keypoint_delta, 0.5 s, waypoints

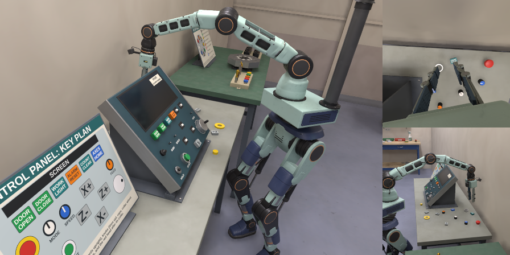R -194 537 1392, -12 99 2, -4 -2 100, 45. Base. Camera 1480, 4 47 88, 100 -9 0

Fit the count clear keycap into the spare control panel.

R503572533512500496508502496 B500500500
